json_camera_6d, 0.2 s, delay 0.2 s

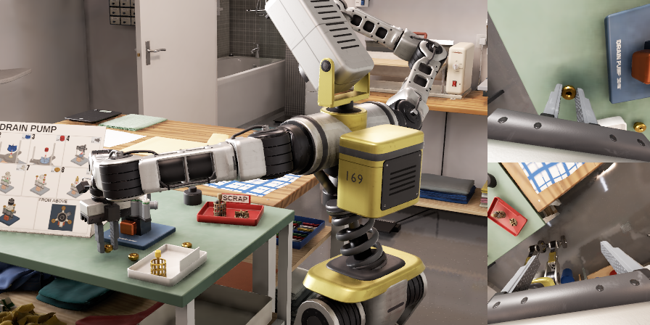R 255 -228 2060, 0 96 27, 74 -18 65, 110. L -329 201 1737, 0 96 27, 80 -16 57, 25. Base. Camera 704, 0 -96 -27
{"right": {"position": [0.255, -0.228, 2.060], "rotation": [-0.677, -0.203, 0.707, 0.736, -0.183, 0.652], "gripper": 0.110}, "left": {"position": [-0.329, 0.201, 1.737], "rotation": [-0.595, -0.219, 0.774, 0.804, -0.161, 0.573], "gripper": 0.025}, "base": [0.000, 0.000, 0.000]}

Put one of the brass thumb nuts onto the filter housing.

{"right": {"position": [0.255, -0.228, 2.060], "rotation": [-0.677, -0.203, 0.707, 0.736, -0.183, 0.652], "gripper": 0.110}, "left": {"position": [-0.328, 0.139, 1.719], "rotation": [-0.616, -0.216, 0.758, 0.788, -0.167, 0.593], "gripper": 0.000}, "base": [0.000, 0.000, 0.000]}
